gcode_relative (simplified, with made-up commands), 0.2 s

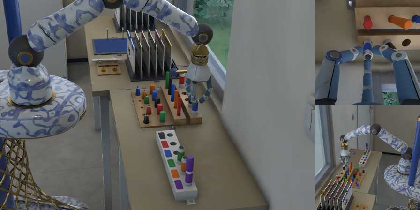R 605 187 82, -2 0 -100, 13 99 0, 22, tips 0 -18 147, 16 9 147, -17 10 147. Base. Camera 758 -1243 867, -18 85 -49, 98 22 3

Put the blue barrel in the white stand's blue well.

G91 G1 X0.3 Y0.0 Z-7.6 A0.0 B0.0 C0.0 S2.6
M100 (thumb) 0.0 1.6 -0.9
M100 (index) -0.8 -0.9 0.3
M100 (middle) 0.7 -0.3 -0.5
